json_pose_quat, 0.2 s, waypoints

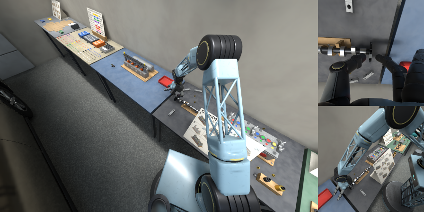R 744 322 96, 11 -4 -99, 36 93 0, 25, tips 0 -26 175, 30 122 159, 0 23 178, -30 124 157. Base. Camera 7 229 937, 54 20 -82, 35 -94 0
{"arm": {"position": [0.744, 0.322, 0.096], "rotation": [0.059, 0.182, 0.981, -0.009], "gripper": 0.025, "thumb": [0.000, -0.026, 0.175], "index": [0.030, 0.122, 0.159], "middle": [0.000, 0.023, 0.178], "ring": [-0.030, 0.124, 0.157]}, "base": [0.000, 0.000, 0.000]}

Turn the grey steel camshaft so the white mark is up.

{"arm": {"position": [0.746, 0.321, 0.087], "rotation": [0.061, 0.182, 0.981, -0.009], "gripper": 0.026, "index": [0.030, 0.126, 0.156], "ring": [-0.030, 0.124, 0.158]}}
